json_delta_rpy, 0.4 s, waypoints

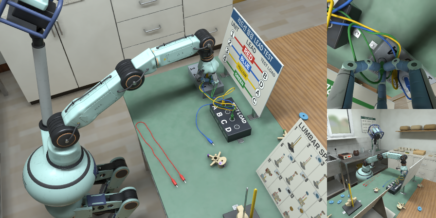R 686 45 69, 11 -3 -99, -14 99 -4, 7, tips 0 -11 131, 11 7 130, -8 7 131. Base. Camera 178 -1123 1322, 15 65 -74, 94 -32 -10

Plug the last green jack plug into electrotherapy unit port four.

{"arm": {"position": {"x": 0.3, "y": 0.3, "z": -13.7}, "grip": 0.00, "thumb": {"thumb_x": 0.0, "thumb_y": 14.9, "thumb_z": -11.0}, "index": {"index_x": -17.1, "index_y": -10.0, "index_z": -14.3}, "middle": {"middle_x": 17.9, "middle_y": -12.1, "middle_z": -17.1}}, "base": {"forward": 0.1, "left": 0.0, "turn_left": 0.0}}
